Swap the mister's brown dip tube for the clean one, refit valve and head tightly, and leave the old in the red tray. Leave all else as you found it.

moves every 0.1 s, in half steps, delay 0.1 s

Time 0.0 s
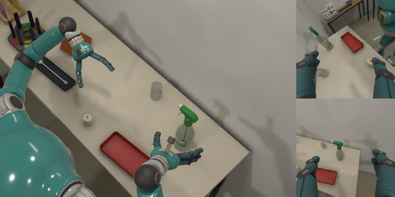C556 R539791402546554571587491451126t500425646i512574647m488574647e522819316 L463838503550555433414543471126t500575645i512426647m488426647e382859534

hold
R499494499 L500494500
R497480497501500499500e501484501 L499480499501500499500e505486497
R497462497e500468500 L499462499e507470493
R496450499501500499500e497454497 L499448499501500499500e505456491
R497442497e493444496 L499442499e507448493
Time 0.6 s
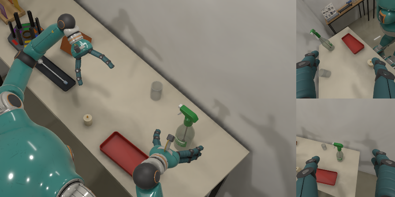C556 R539784401546553571587491451126t500425646i512574647m488574647e522815316 L463831502551555434415544471126t500575645i512426647m488426647e383856534

R497446497e490446493 L499446499e502450491
R497454497501500499500e488452489 L499454499501500499500e499452489
R496456499e486454485 L499456499e496454486
R497458500e484450485 L499458499e495452485
R497460500e481450483 L500460500e493450483
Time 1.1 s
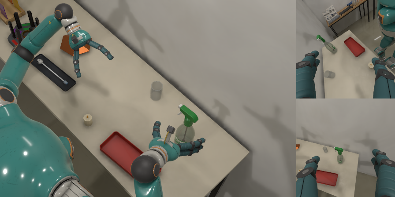C556 R537770400547552572586490451126t500425646i512574647m488574647e519801314 L462817502551555434415545472126t500575645i512426647m488426647e383842531

R500462500e478448480 L500464500e492452482
R503464503e473444476 L501466501e492452479
R505476507499500501500e467444473 L504478501499500501500e490456475
R508494510497500503500e470454476 L504496504499500504500e492470476
R510510509497500503500e488480489 L504512504e495492488
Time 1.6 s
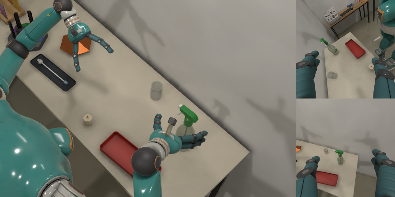C556 R538761401547552571586490450126t500425646i512574647m488574647e512786308 L462808502551555434415545472126t500575645i512426647m488426647e381829526

hold
L501502501
R497492497
R497494497500500500500 L499494499500500500500
R496502504503496500500 L499496499
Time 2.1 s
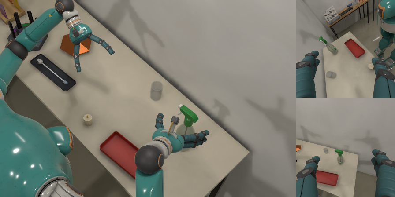C556 R539763402546554571586491451126t500425646i512574647m488574647e510784307 L463810503550555433414543471126t500575645i512426647m488426647e381828524

R490514518507492498500
R483530533511488499500
R479544548517482499500
R473554560523478499500
R471558562525476499500
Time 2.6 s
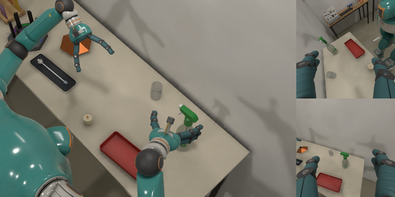C556 R535771411538546580592495460126t500425646i512574647m488574647e514792308 L463810503550555433414543471126t500575645i512426647m488426647e381828524

R471556562523476499500
R473554560523478499500
R476546551520480499500
R482532535514486499500
R488518522508492500500
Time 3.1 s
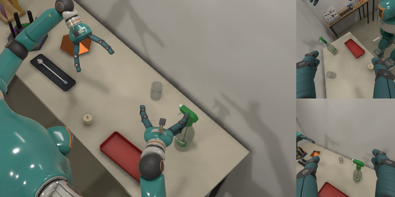C556 R528785426521528594598500479126t500425646i512574647m488574647e518813313 L463810503550555433414543471126t500575645i512426647m488426647e381828524

hold
hold
hold
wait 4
B500499499
B502495494
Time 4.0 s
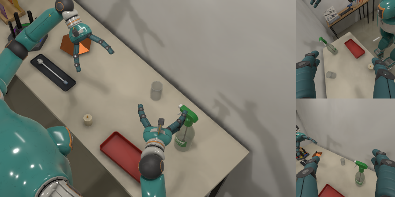C556 R527786428518526595598500481126t500425646i512574647m488574647e518817314 L463810502550555433414543471126t500575645i512426647m488426647e381828524

B504489486
B506483478
B508477471
B509472465
B510469460
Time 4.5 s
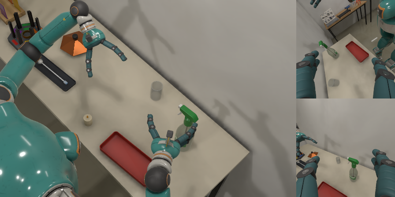C556 R536786415525526593596500473126t500425646i512574647m488574647e519817304 L478810494545555430412543478126t500575645i512426647m488426647e395828522

B511466457
B511465455
B511464454
R500500500 B511465455
B511466457
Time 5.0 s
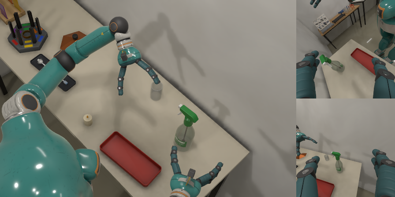C556 R554786383540526588591501458126t500425646i512574647m488574647e518817276 L509810470532555423410543493126t500575645i512426647m488426647e431828512

B510469460
B509473465
B507477471
B505482478
B504488485
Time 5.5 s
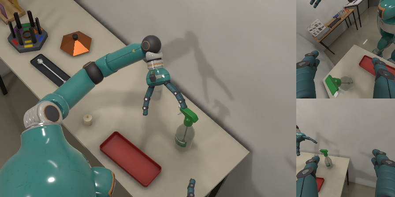C556 R564786355552526582584501446126t500425646i512574647m488574647e514817253 L531810447522555420410543505126t500575645i512426647m488426647e461828498

B502495492
hold
hold
hold
hold
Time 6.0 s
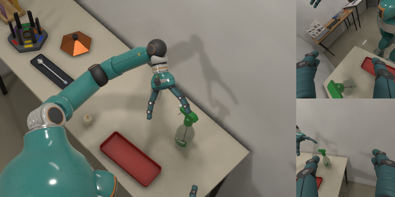C556 R564786351553526580583500445126t500425646i512574647m488574647e513817248 L534810444521555419410543506126t500575645i512426647m488426647e467828495

hold
hold
hold
R511512518501498499500 L503502503503496505500t500494500i500506500m500506500
R526528537 L509504505508492512500t500488500i500512500m500512500
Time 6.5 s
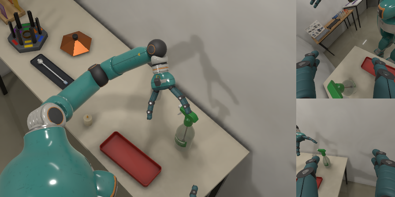C556 R565786351553526580583500445126t500425646i512574647m488574647e513817248 L534810444521556419410542506126t500575645i512426647m488426647e466828495

R541542556504496498500 L516506509512490519500t500488500i500512500m500512500
R548548567507494498500 L519508509515486522500t500490500i500511500m500511500
R547556574505494497500 L519510509517484523500t500493500i500511500m500511500
R541560577505494497500 L519508509517484523500t500495500i500511500m500511500
R531562576505494497500 L520508510517482523500t500495500i500511500m500511500
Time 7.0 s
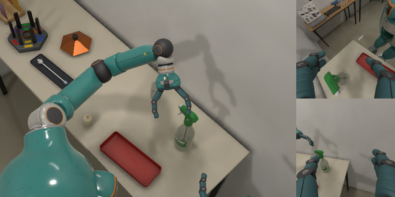C556 R576799368550522584586501449126t500425646i512574647m488574647e522823257 L538812446518569430403524499097t500559646i512444647m488444647e470821495

R523566577504494498500 L519508509518482522500t500494500i500511500m500511500e514460499
R513570576505494497500 L519508509518480519500t500493500i500511500m500511500e509452502
R503572575505496497500 L520508510518480519500t500492500i500511500m500511500e511456499
R491572573505496497500 L520510510518480519500t500491500i500511500m500511500e512458495
R484574572506494500500 L519512509518478519500t500491500i500505500m500505500e514458494
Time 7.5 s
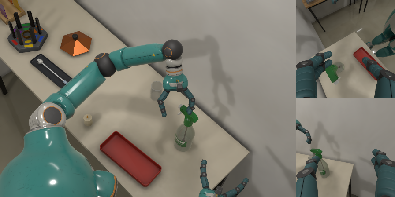C556 R580818388546516587589501454126t500425646i512574647m488574647e528840274 L544815449514582445401506484072t500550646i512460647m488460647e474810495

R474572568505494497500 L519506509518478516500t500491500i500505500m500505500e514460491
R468576565505494497500 L519510509518478516500t500491500e518462489
R465574563505494497500 L519512509518478516500t500498499i500503499m500503499e516462488
R464574564504494498500 L520510510519476515500t500487498i500512498m500512498e519464485
R465572566506494500500 L519508509521476513500t500498500i500501500m500501500e519464482
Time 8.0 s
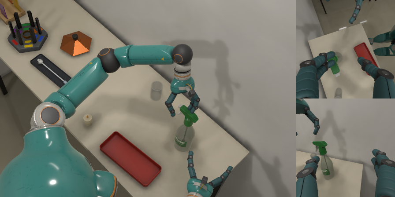C556 R572838407541511591591501459126t500425646i512574647m488574647e523857288 L549818452510592462407495464055t500539646i512467646m488467646e478799492

R465574566506496500500 L519512509521476513500t500487498i500508499m500508499e519466482
R464572564505494497500 L519510509519476512500t500501501i500495501m500495501e522470479
R464576564505494497500e456548555 L520510510519476512500e524478476
R467572564505494497500e452544559 L519508509520476510500e521474476
R465576566504494498500e461534556 L519512509522476509500t500502500e521472476
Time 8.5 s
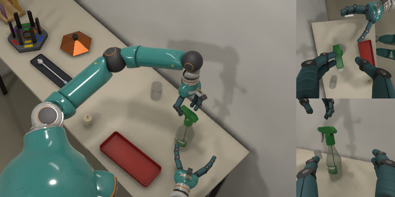C556 R562858424536505593593501464126t500425646i512574647m488574647e514870302 L554821455505598481418493443047t500533646i512469647m488469647e484791487

R467570564505494497500 L519508509520476507500e520476475
R466570558504494498500 L519510509519478506500
R473554548504496498500 L514508505516482503500
R481536534 L510504504511488502500e511486485
R490520518500498500500
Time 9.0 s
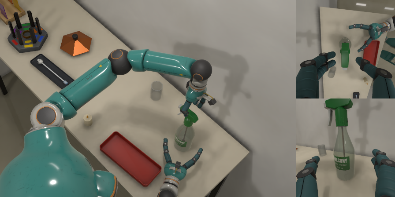C556 R554875440531500595595500469126t500425646i512574647m488574647e508875315 L558823458501600498432499427049t500534646i512467647m488467647e489786480

hold
L500500500500500500500
hold
hold
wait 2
R504498522t500508500i500492500m500492500 L499502501t500497500i500502500m500502500
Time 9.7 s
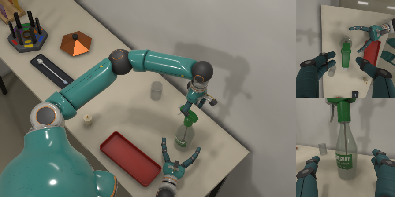C556 R553876441531500595595500469126t500425646i512574647m488574647e508875316 L559823458500600500433500426049t500534646i512467647m488467647e490785479

R511498548t500512500i500488500m500488500 Lt500487497i500510498m500510498
R518498570t500511500i500489500m500489500 L499502501t500496499i500503499m500503499
R523504579t500503501i500499500m500499500 L499502499t500487497i500511498m500511498
R521504578t500513502i500491502m500491502 L499502499t500504502i500498501m500498501
R519504568t500500499i500498499m500498499
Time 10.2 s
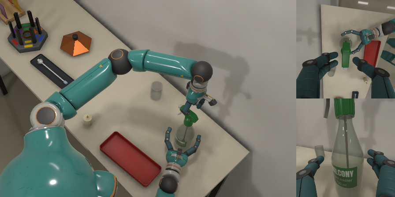C556 R557876456531500595595500469110t500436647i512563647m488563647e512871329 L558824458500600500433500426031t500523644i512475645m488475645e490785479

R514502553t500500498 Lt500507502
R510502536t500500499i500499500m500499500 L499500499
R505500518t500519501i500486501m500486501
R503500505t500499500i500501500m500501500
Rt500495499
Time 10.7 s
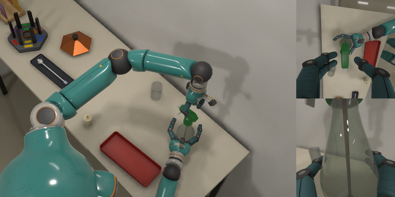C556 R561877466531500595595500469087t500448647i512553648m488553648e516863343 L558824458500600500432500426041t500530646i512472647m488472647e490785480

Rm500509499
Rm500504499
Rt500516499i500483500m500484500
Rt500533500i500476501m500476501
Rt500530501i500476501m500476501
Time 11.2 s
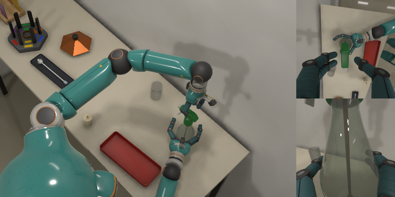C556 R561877466531500595595500469088t500447646i512552647m488552647e516863343 L558824458500600500433500426041t500530646i512472647m488472647e490785480

Rt500533494i500476498m500476498
Rt500532490i500477496m500477496
Rt500531487i500477495m500477495
Rt500531483i500478493m500478493
Rt500531481i500479492m500479492
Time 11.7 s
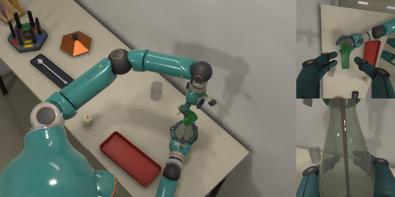C556 R561877466531500595595500469030t500477643i512524645m488525645e516863343 L558824458500600500433500426041t500530646i512472647m488472647e490785480

Ri500479492m500479492
Ri500480491m500480491
Ri500480491m500480491
hold
hold
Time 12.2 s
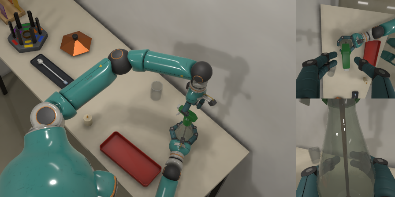C556 R561877466531500595595500469022t500479640i512517640m488518640e516863343 L558824458500600500433500426041t500530646i512472647m488472647e490785480

Ri500481490m500481490 L497512500500496500500t500494500i500505500m500505500
R500502500 L494524500500492500500
R500504500m500481491 L495534503500490500500t500494500i500505500m500505500
L496536502500490500500t500494500i500505500m500505500
R500506500 L499532501t500494500i500505500m500505500
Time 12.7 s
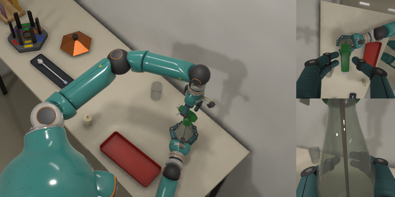C556 R561877466531500595595500469021t500479640i512517639m488517639e517863343 L557829458500600500437500423030t500524646i512476647m488476647e489787481

R500508500 L500522500500498500500t500494500i500505500m500505500
L500510500t500494500i500505500m500505500
R500510500 Lt500497500i500500499m500501500
Lt500488495i500510497m500509497
L501504501500498500500t500477488i500519492m500519492
